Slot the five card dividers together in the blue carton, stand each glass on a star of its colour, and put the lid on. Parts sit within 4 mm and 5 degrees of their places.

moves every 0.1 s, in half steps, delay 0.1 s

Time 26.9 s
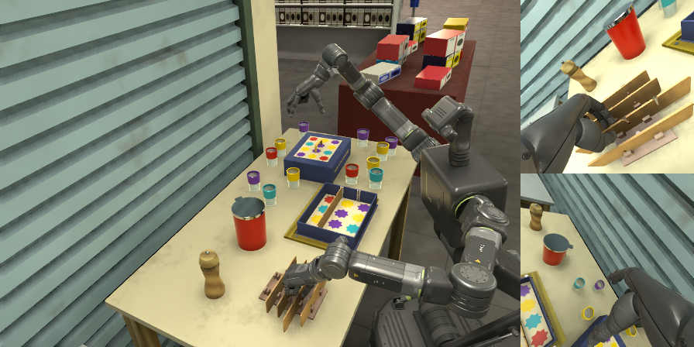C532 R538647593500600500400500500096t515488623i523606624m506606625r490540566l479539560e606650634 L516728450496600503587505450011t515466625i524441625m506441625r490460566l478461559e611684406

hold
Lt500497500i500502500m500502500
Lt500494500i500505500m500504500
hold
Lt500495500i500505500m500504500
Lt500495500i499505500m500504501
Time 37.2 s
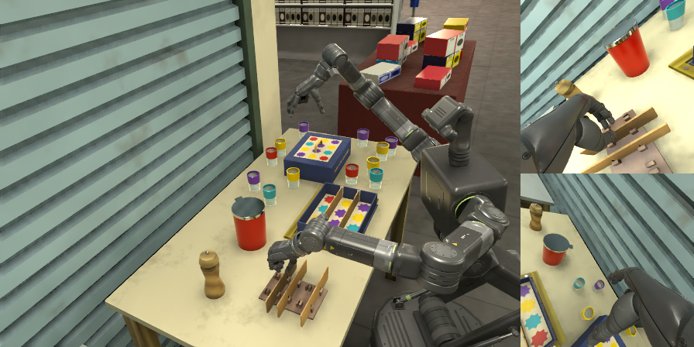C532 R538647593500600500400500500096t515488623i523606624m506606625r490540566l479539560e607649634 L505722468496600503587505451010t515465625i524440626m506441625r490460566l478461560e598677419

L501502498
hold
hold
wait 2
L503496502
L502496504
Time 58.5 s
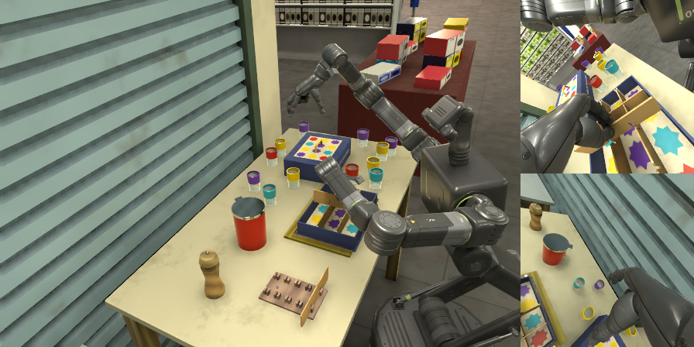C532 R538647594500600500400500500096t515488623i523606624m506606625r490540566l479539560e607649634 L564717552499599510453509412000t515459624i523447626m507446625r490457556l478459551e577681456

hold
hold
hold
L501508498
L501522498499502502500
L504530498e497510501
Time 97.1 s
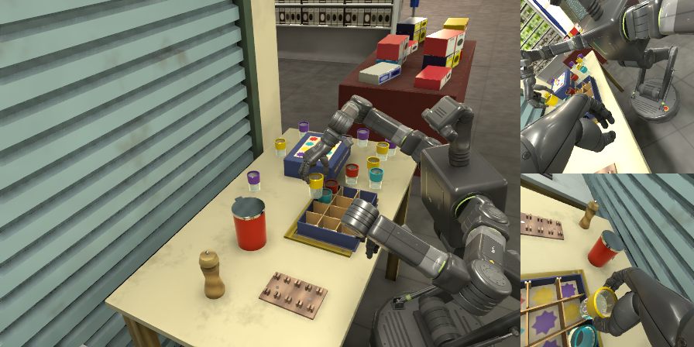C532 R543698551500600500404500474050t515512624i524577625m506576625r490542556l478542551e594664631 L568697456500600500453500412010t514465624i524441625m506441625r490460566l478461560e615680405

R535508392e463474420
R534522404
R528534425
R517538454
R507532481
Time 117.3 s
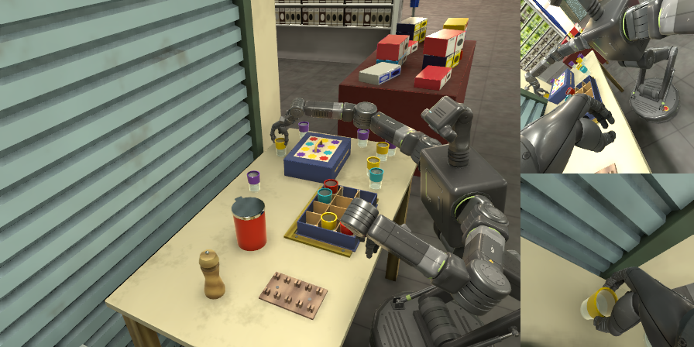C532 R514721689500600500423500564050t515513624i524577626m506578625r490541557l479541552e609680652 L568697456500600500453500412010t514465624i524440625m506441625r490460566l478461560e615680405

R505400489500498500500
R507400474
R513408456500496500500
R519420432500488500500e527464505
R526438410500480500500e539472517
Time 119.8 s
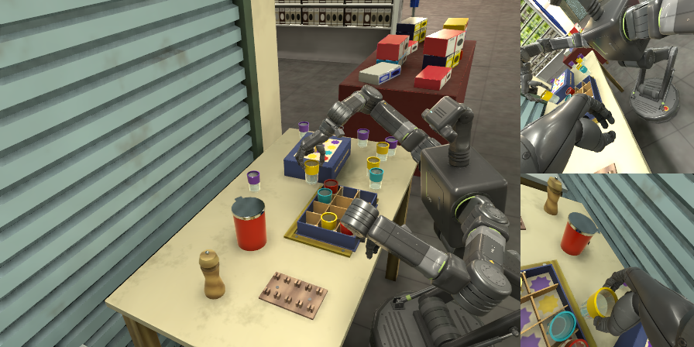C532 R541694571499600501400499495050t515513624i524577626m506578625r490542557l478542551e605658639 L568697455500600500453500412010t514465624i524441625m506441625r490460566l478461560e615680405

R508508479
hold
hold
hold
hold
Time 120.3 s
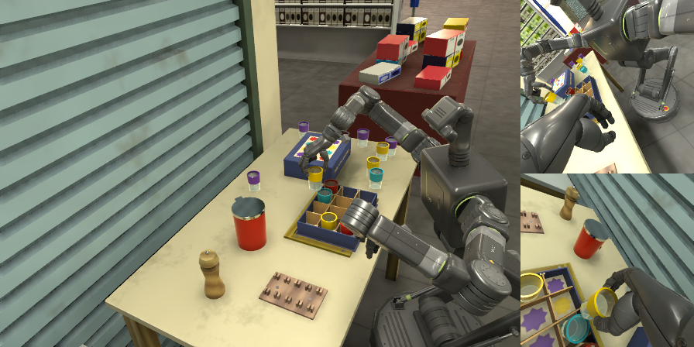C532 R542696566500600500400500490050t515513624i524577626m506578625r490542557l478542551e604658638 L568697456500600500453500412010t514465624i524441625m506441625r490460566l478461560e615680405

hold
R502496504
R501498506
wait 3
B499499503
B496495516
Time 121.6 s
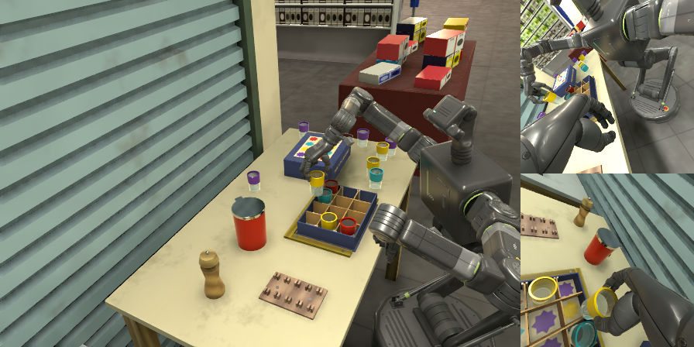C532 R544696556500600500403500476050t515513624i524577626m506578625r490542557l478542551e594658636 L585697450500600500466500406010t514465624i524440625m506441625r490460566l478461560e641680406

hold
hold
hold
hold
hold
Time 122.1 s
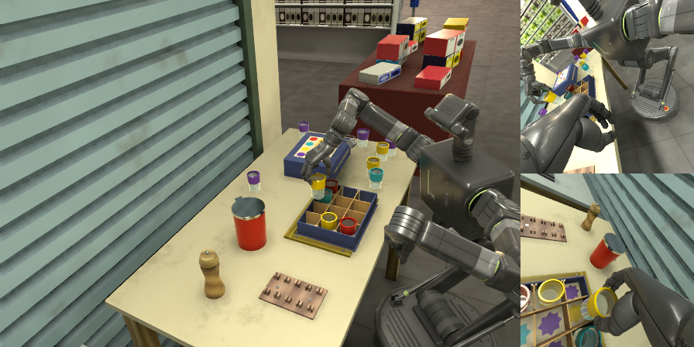C532 R543697553500600500404500473050t515513624i524577626m506578625r490542557l478542551e592658635 L588697448500600500469500405010t514465624i524441625m506441625r490460566l478461560e643680406

hold
hold
hold
hold
hold
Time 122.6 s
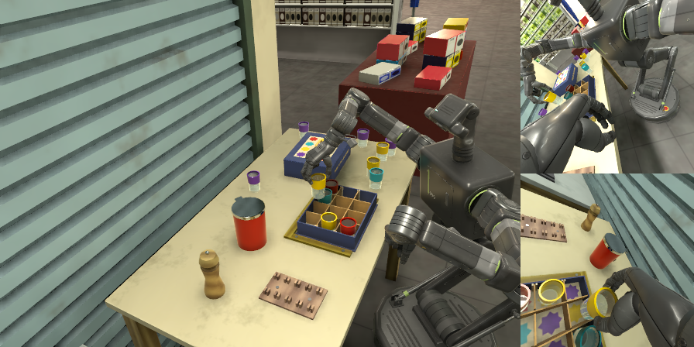C532 R543696553500600500404500473050t515513624i524577626m506578625r490542557l478542551e592658635 L588697448500600500469500405010t514465624i524441625m506441625r490460566l478461560e643680406

hold
R502520501
R503544499
R500564500
R501568498502500501500
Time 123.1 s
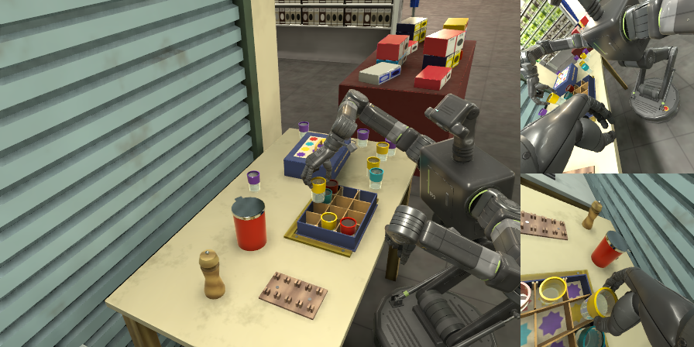C532 R543702553500600500404500473050t515513624i524577626m506578625r490542557l478542551e592660635 L588697448500600500469500405010t514465624i524441625m506441625r490460566l478461560e643680406

R500570500e489522503
R503570499e490524505
R503564502e491524504
R503554502e491524504
R502536501e493516503
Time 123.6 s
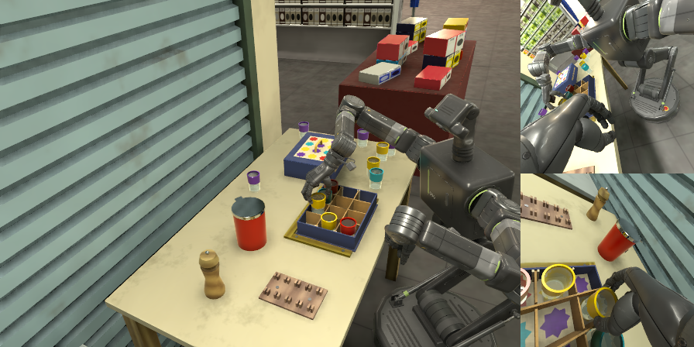C532 R543720553499600501404500473050t515513624i524577626m506578625r490542557l478542551e588667636 L588697448500600500469500405010t514465624i524440625m506441625r490460566l478461560e643680406

R502522501e496508500
R502508501
hold
hold
R502500501t500509499i500495499m500495499r500501499
Rt500503500i500498500m500498500
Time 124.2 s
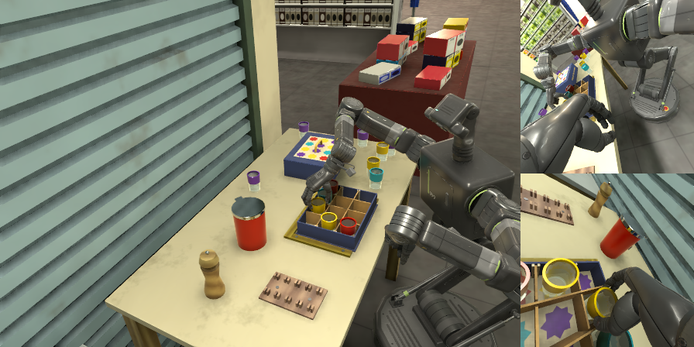C532 R543724553499600501404500473050t515513624i524577626m506578625r490542557l478542551e588668636 L588697448500600500469500405010t514465624i524440625m506441625r490460566l478461560e643680406

Rt500499500i500501500m500501500r500499500
Rt500499500i500502500r500499500
Rt500498500i500502500m500502500
Rt500498500i500502500m500503500
Rt500495500i500507500m500506500r500500502l500499501
R501496503t500497500r500499504
R500472504499498502500t500499500i500504500l501498505
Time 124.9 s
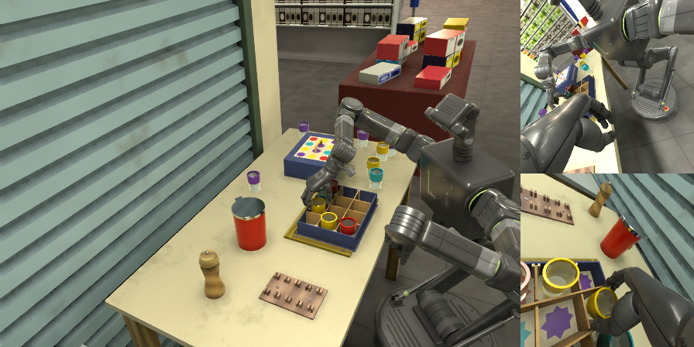C532 R543724553499600501404500473061t515508624i524583626m506583626r490542557l478541552e588668636 L588697448500600500469500405010t514465624i524440625m506441625r490460566l478461560e643680406

R495446508497500501500r500499506l501499503
R471444531497504501500l501498504
R442460558500510500500i500501500m500501500r500500504l501498503
R421482581500514500500r500500502e514510523
R413494587500516500500t500499500m500501500r500500502l500500502e512512522
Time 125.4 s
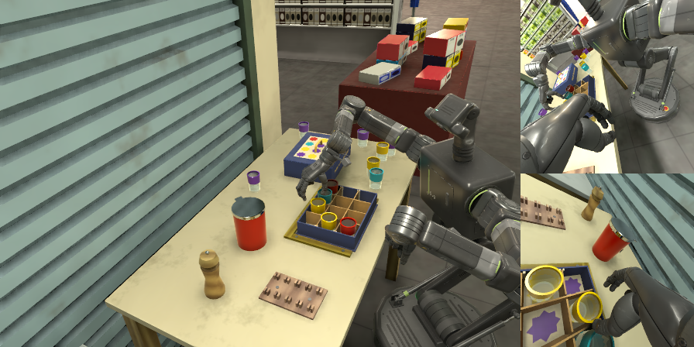C532 R536714560499600500403499477063t515508624i524586626m506586625r490540564l479538557e591668640 L588697448500600500469500405010t514465624i524441625m506441625r490460566l478461560e643680406

R412498589500516500500e508512517
R413498587500516500500i500501500m500501500
R413498587499516502500t500499500l500501501
R414500588499516502500t500499500m500501500
R413498587500518500500m500501500
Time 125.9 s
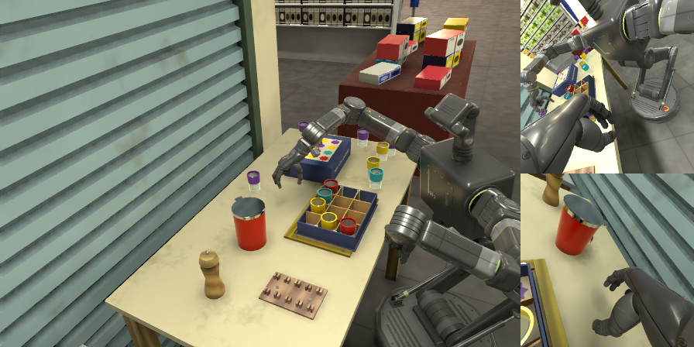C532 R516714579500600500401500489065t515507624i524587626m506587625r490540566l479538559e592671643 L588697449500600500469500405010t514465624i524441625m506441625r490460566l478461560e643680406

R413496587500518500500t500499500i500501500m500501500
R412498584500516500500m500501500e482506477
R414498585501516503500t500499500m500501500e474508470
R415498583501516503500t500499500e469506459
R420500579500516500500
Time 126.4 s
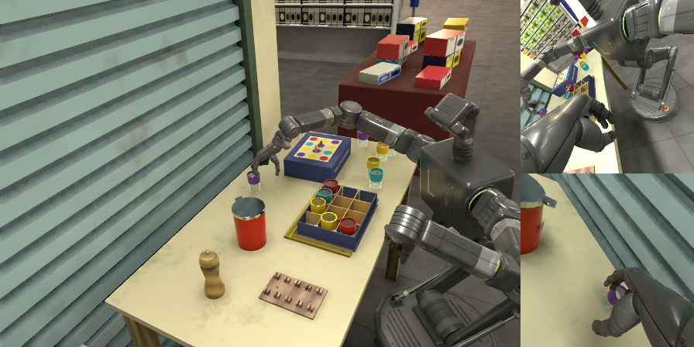C532 R494715600500600499400500503067t515506624i524588626m506588625r490540566l479539559e588673639 L588697449500600500469500405010t514465624i524441625m506441625r490460566l478461560e643680406

R438506561500512500500
R461518539
R481516519501502503500
hold
hold
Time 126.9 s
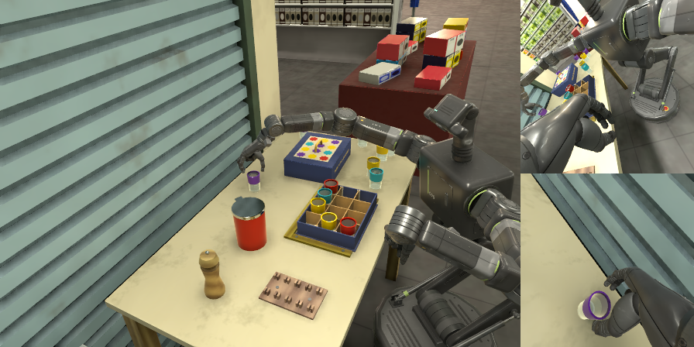C532 R481718614501600499401501511068t515505624i524588626m506588625r490540566l479539559e581677630 L588697449500600500469500405010t514465624i524441625m506441625r490460566l478461560e643680406

hold
hold
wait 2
R504498498
hold
R503496499
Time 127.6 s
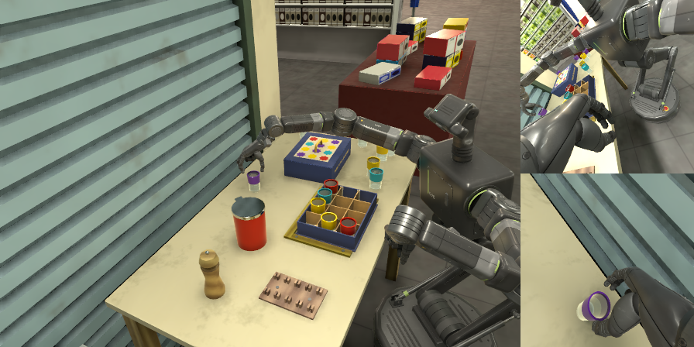C532 R480718613500600499401500511068t515505624i524588626m506588625r490540566l479539559e581677630 L588697449500600500469500405010t514465624i524441625m506441625r490460566l478461560e643680406

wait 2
R503498499
R503506499500502500500
R503520502
R504532505502502501500t500504500i500497500m500495500
R504534505
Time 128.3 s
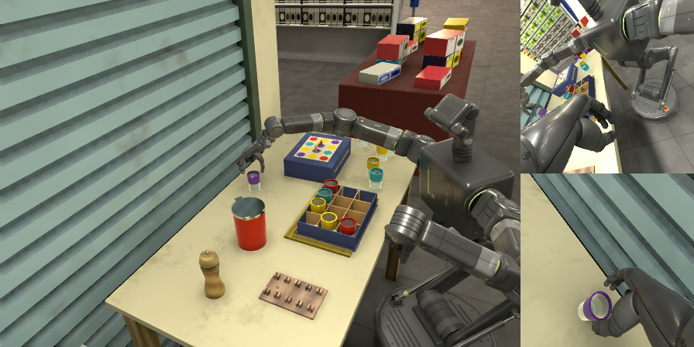C532 R480720614500600499401500512068t515506624i524588626m506588625r490540566l479539559e581678631 L588697449500600500469500405010t514465624i524441625m506441625r490460566l478461560e643680406

R503526502t500505500i500497500m500495500
R503514499t500504500i500496500m500495500
R503504499t500504500m500495500
Rt500504500i500496500m500495500
Rt500504500i500495500m500495500
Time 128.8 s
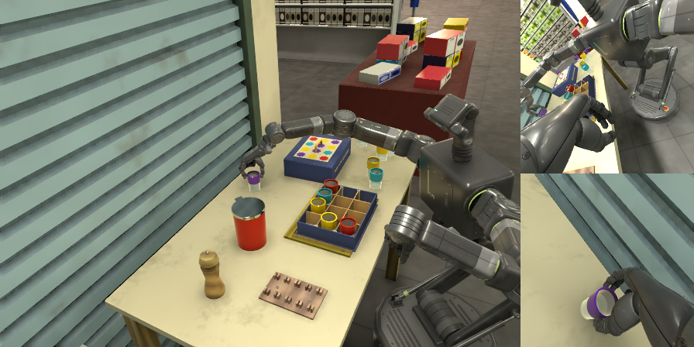C532 R481725614499600500401499512055t515512625i524583626m506580626r490540566l479539559e581680632 L588697449500600500469500405010t514465624i524441625m506441625r490460566l478461560e643680406

R502498501t500499500i500495500m500500499
Ri500494500
Rt500503500i499499500m500498500
Rt500509499i499498499m500495499r500500498l500500499
Rt501514499i499496499m500493499r500500497l501500497
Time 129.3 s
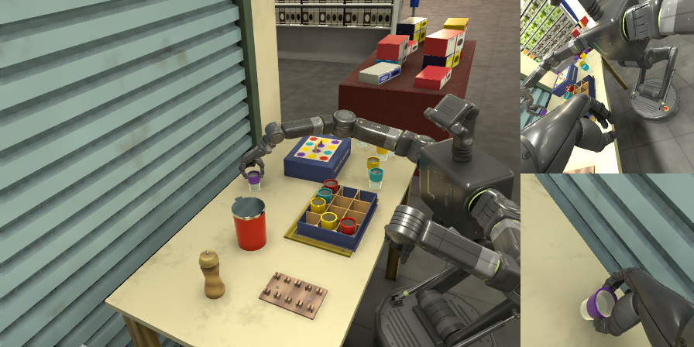C532 R481725614499600500401499512052t515512625i524578626m506578625r490540566l479539559e581680632 L588697449500600500469500405010t514465624i524441625m506441625r490460566l478461560e643680406

hold
Rt500513499i500494500m500493499r500500497l501501497
Rr500500497
Ri499494499l500500498
Rr500500497l500500498
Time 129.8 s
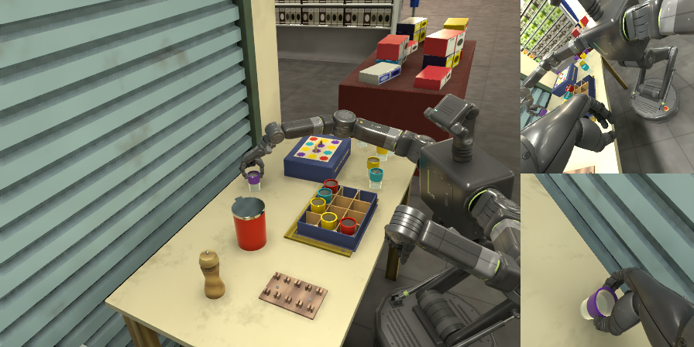C532 R481725614499600500401499512050t515513625i524578626m506578625r490540561l479540555e581680632 L588697449500600500469500405010t514465624i524441625m506441625r490460566l478461560e643680406

R502486501
R503462502501500498500r500501497l500501498
R503434499
R503412499
R504404498r500501498l500501498e496460472
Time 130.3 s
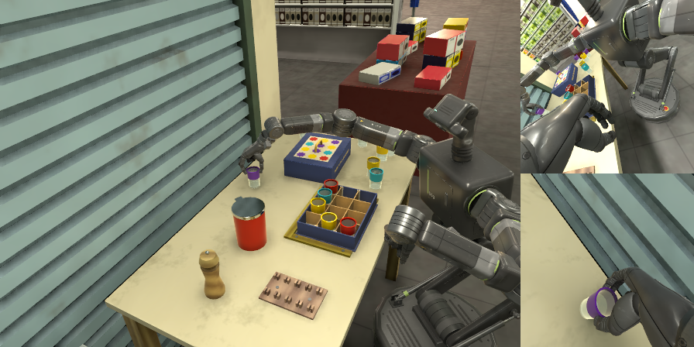C532 R481715614500600500401500512050t515513625i524578625m506578625r490541558l479541552e581676630 L588697449500600500469500405010t514465624i524440625m506441625r490460566l478461560e643680406

R505402496e495456464
R516414482500496500500
R537442452500492500500r499502499
R556468426500488500500
R566486414500488500500
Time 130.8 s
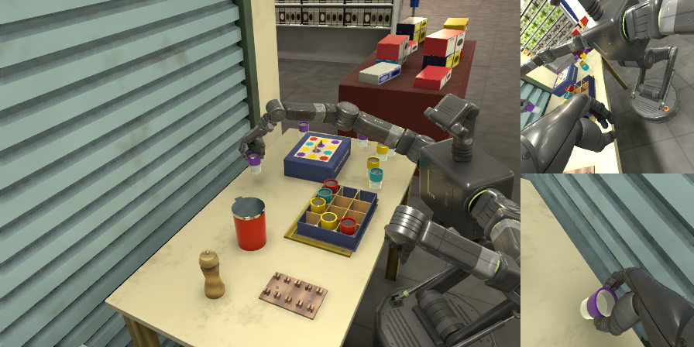C532 R485699608500600500400500509050t515513625i524578625m506578625r490543556l478542551e582669627 L588697449500600500469500405010t514465624i524441625m506441625r490460566l478461560e643680406

R569494409498486499500e520486524
R568498406498486499500e517484515
R569498404500486500500e512484507
R570498407500486500500e508486503
R570496407498486499500e507484497
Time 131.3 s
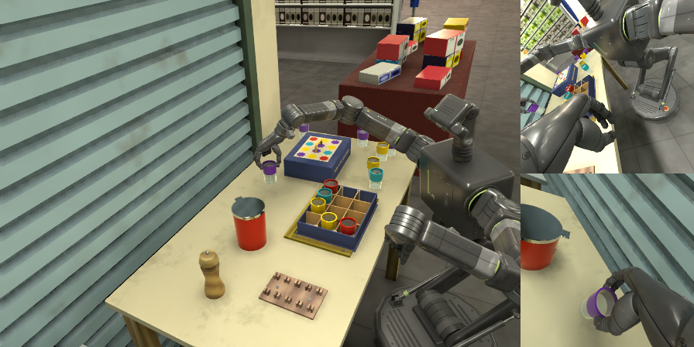C532 R501698585500600501400500498050t515513625i524578625m506578625r490543556l478542551e587665633 L588697449500600500469500405010t514465624i524441625m506441625r490460566l478461560e643680406

R570496407498486499500
R570496407500486500500
R568496406500484500500
R568496406498486499500e494482472
R570498407499486497500e493476465
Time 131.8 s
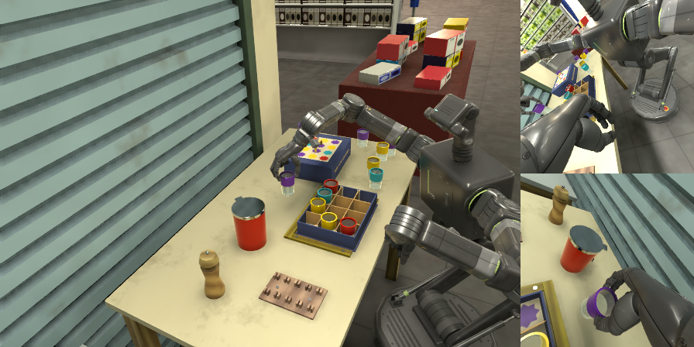C532 R517698562500600500401500485050t515513625i524578625m506578625r490543556l478542551e587662631 L588697448500600500469500405010t514465624i524440625m506441625r490460566l478461560e643680406

R569496409501486498500
R568496410500486500500
R559506421498488499500
R542526444498490499500
R526540469
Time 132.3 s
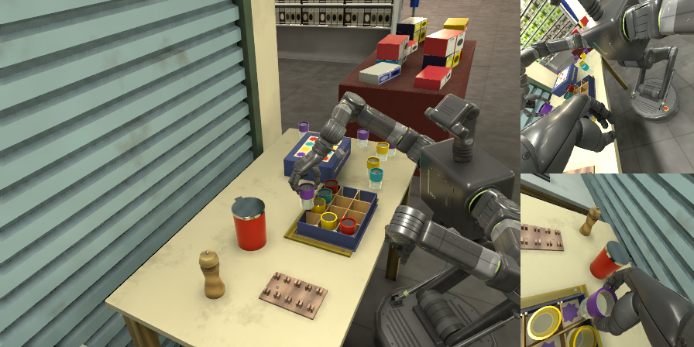C532 R533700539500600500403500474050t515513625i524578625m506578625r490543556l478542551e585657621 L588697448500600500469500405010t514465624i524441625m506441625r490460566l478461560e643680406

R512542489e492512497
R504532500e496508500
Re498502499
R501502503
R502496501
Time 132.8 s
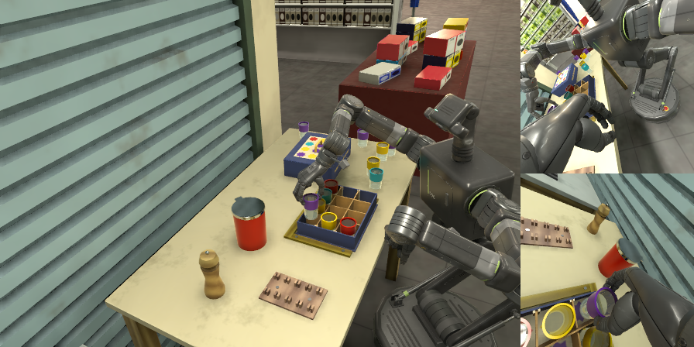C532 R535707538501600500404501473050t515513625i524578625m506578625r490543556l478542551e584659620 L588697448500600500469500405010t514465624i524440625m506441625r490460566l478461560e643680406

hold
hold
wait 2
R501496506
hold
hold
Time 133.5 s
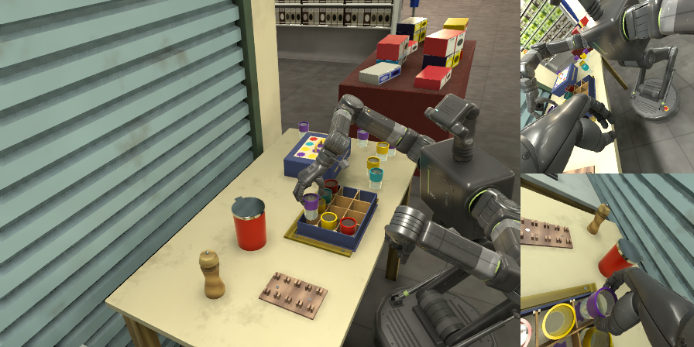C532 R535707538501600500404501473050t515513625i524578625m506578625r490543556l478542551e584659620 L588697448500600500469500405010t514465624i524441625m506441625r490460566l478461560e643680406

hold
R502518501502500504500
R501538498506500506500
R501556498
R501558498
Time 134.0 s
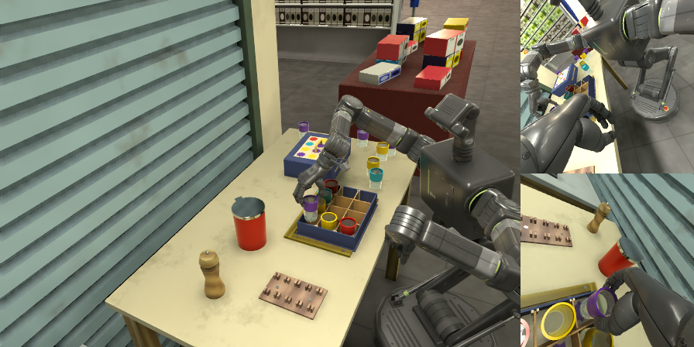C532 R534712537498600503404499473050t515513625i524578625m506578625r490543556l478542551e582661619 L588697448500600500469500405010t514465624i524441625m506441625r490460566l478461560e643680406

R503552502
R502540504e494512499
R502526504
R502514501
R502506501
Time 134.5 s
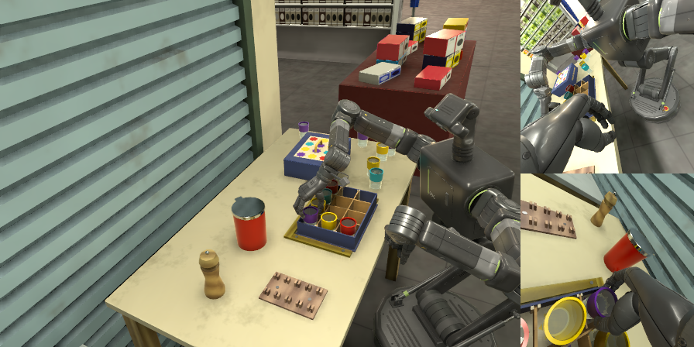C532 R534722537498600503404499473050t515513625i524578625m506578625r490543556l478542551e581664619 L588697448500600500469500405010t514465624i524440625m506441625r490460566l478461560e643680406

hold
hold
hold
R502500504t500506499i500498500m500496499
Rt501500500i500499500m500499500
Rt500499500i500501500m500501500
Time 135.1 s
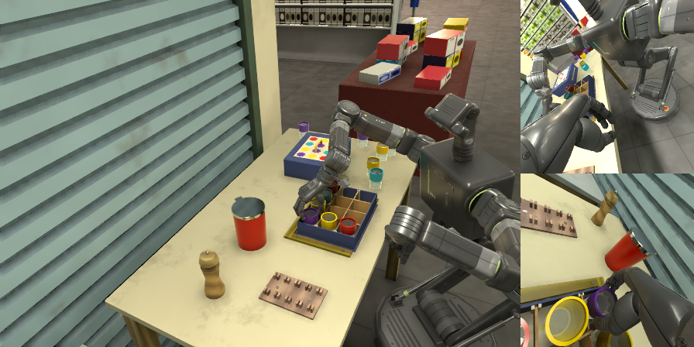C532 R534724537498600503404499473050t515513625i524578625m506578625r490543556l478542551e580664619 L588697448500600500469500405010t514465624i524441625m506441625r490460566l478461560e643680406

Rt500499500i500502500m500502500
Rt500498500i500503500m500503500
Rt500497500i500503500m500503500
Rt500496500i500505500m500505500r500498504l500499503
Rt500498500r500499504
R502476504r500498507l501498506
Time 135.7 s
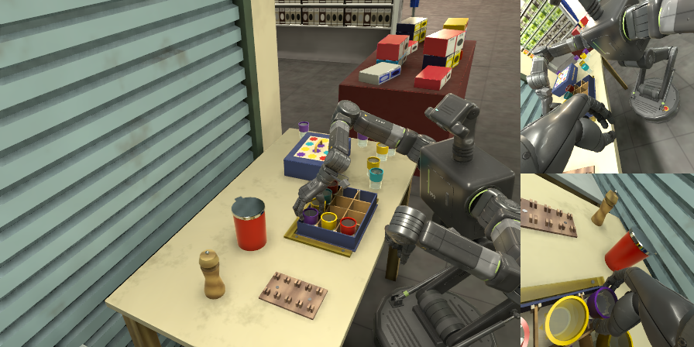C532 R534724537498600503404499473061t515508625i524583625m506583625r490542558l478541552e580665619 L588697448500600500469500405010t514465624i524441625m506441625r490460566l478461560e643680406

R503446507502500501500r500500504
R504422519r500500503l500500503
R505414536m500501500r500500502l500500502
R506422565500510500500r500500502e535474546
R507436591498520499500e542478557
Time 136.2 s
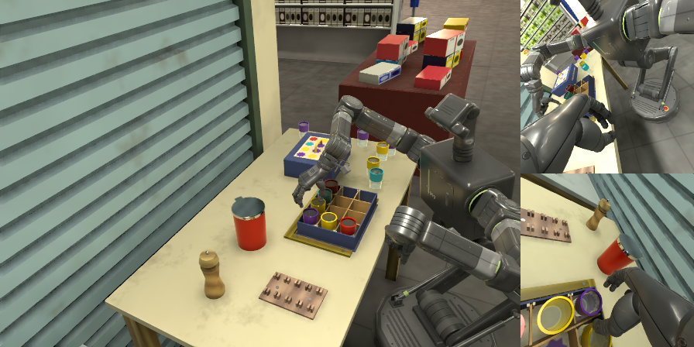C532 R535709542498600504404499474063t515508624i524585625m506585625r490541564l478540558e583660622 L588697448500600500469500405010t514465624i524441625m506441625r490460566l478461560e643680406

R509460610498526499500r500500501l501500501
R509476621500526500500i500501500r500499501
R510492624500524500500
R510496624500524500500r500499501e551524577
R508498623500524500500e553526571
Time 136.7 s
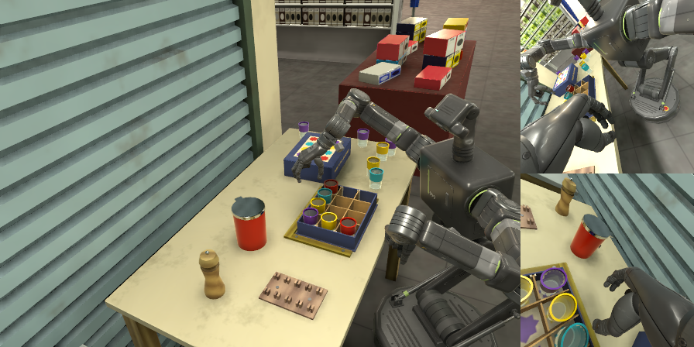C532 R537702569498600503400499494063t515508624i524586625m506586625r490540565l479539559e594660640 L588697448500600500469500405010t514465624i524441625m506441625r490460566l478461560e643680406

R508496623500524500500m500501500e553532566
R510498624501522498500e554540564
R510498624500522500500e554542557
R510498624500524500500e556542554
R510498624500524500500t500499500i500501500e553546547
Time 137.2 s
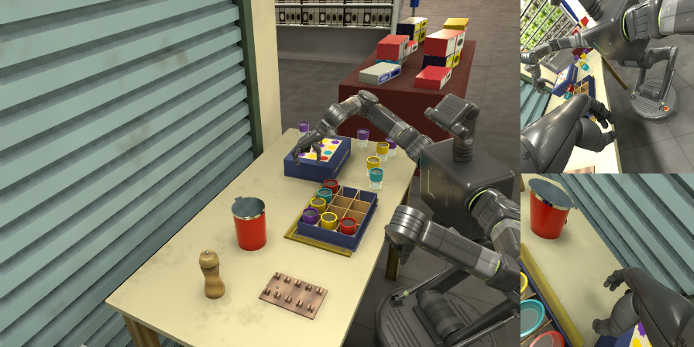C532 R539702599499600502401499513064t515508624i524586625m506586625r490540566l479539559e608669656 L588697449500600500469500405010t514465624i524441625m506441625r490460566l478461560e643680406

R509498621500524500500e552544542
R509498621500524500500
R509496621500524500500
R512498621500522500500t500499500i500501500m500501500
R511498622502522501500
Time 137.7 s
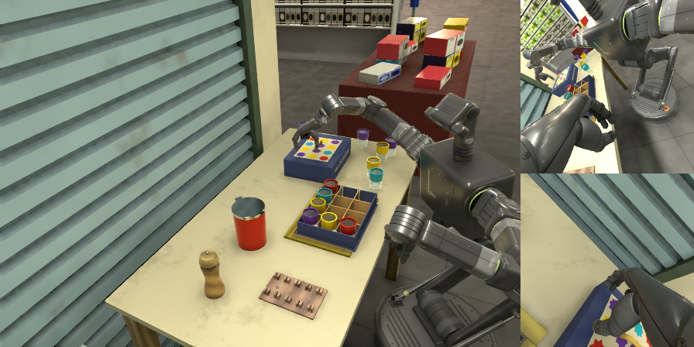C532 R541702632499600502406499535065t515507624i524587625m506587625r490540566l479539559e623682668 L588697449500600500469500405010t514465624i524440625m506441625r490460566l478461560e643680406

R511498622502524501500
R509496621500524500500
R509496621500524500500
R509496621500524500500
R509498621500524500500
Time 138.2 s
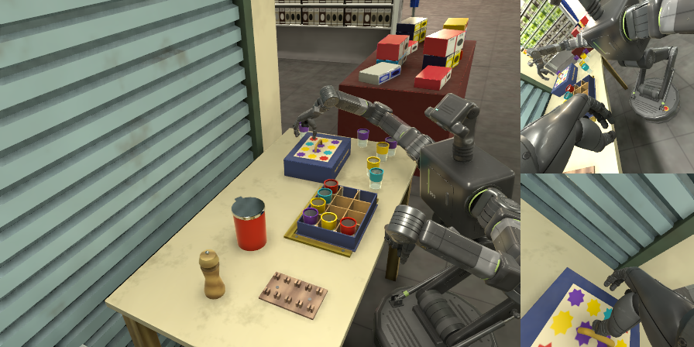C532 R543702659500600501414499551066t515506624i524587625m506587625r490540566l479539559e629689671 L588697449500600500469500405010t514465624i524441625m506441625r490460566l478461560e643680406

R510498620500524500500
R510498620502522501500t500499500i500501500m500501500
R510496620502522501500
R510496620502524501500
R509496621502524501500
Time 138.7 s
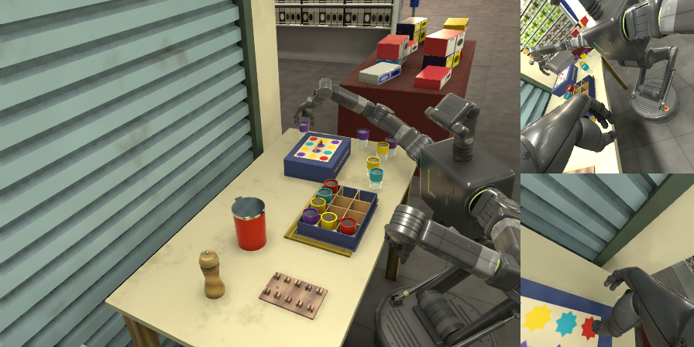C532 R545702689500600501425500567067t515506625i524588625m506588625r490540566l479539559e632692672 L588697449500600500469500405010t514465624i524441625m506441625r490460566l478461560e643680406

R507498620500524500500
R508498619500522500500
R508500619502522501500e474468489
R508514611502524501500e471466486
R507526601502524501500t500499500m500501500e467468484
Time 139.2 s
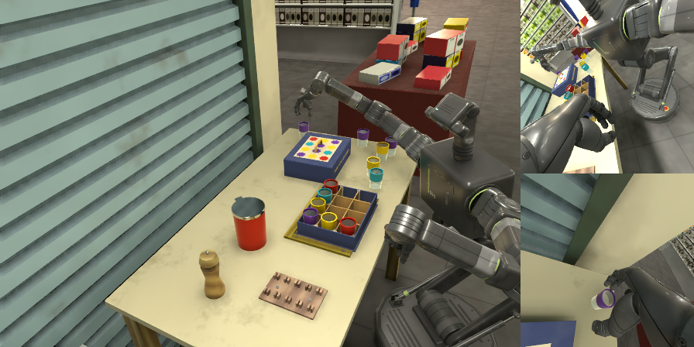C532 R547703719500600500440501580068t515506625i524588625m506588625r490540566l479539559e628688670 L588697449500600500469500405010t514465624i524441625m506441625r490460566l478461560e643679406

R505542579502518501500
R502546553503510502500
R501548529
R501542513
R501528503
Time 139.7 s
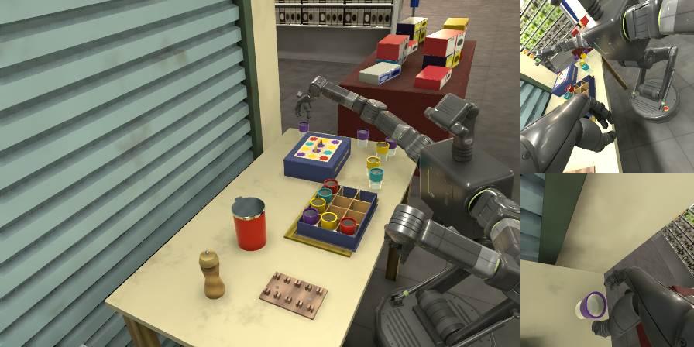C532 R548715734500600500449500586069t515505625i524588625m506589625r490540566l479539559e623686668 L588697449500600500469500405010t514465624i524441625m506441625r490460566l478461560e643680406

hold
hold
hold
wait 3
R503496495
hold
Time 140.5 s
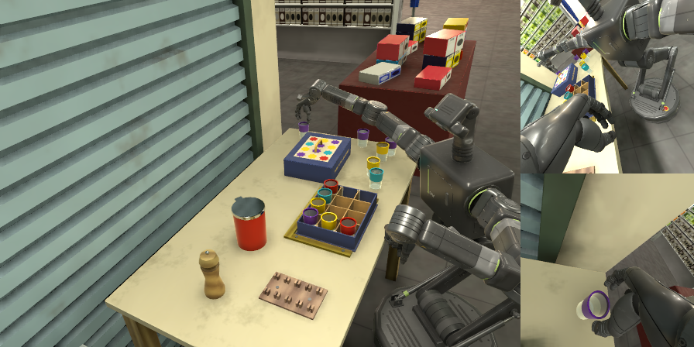C532 R548717734500600501449499586069t515505625i524588625m506589625r490540566l479539559e623686668 L588697449500600500469500405010t514465624i524441625m506441625r490460566l478461560e643680406

hold
hold
R502514501498500499500
R500530504t500502500i500497500m500497500
R500538504t500504500i500495500m500495500
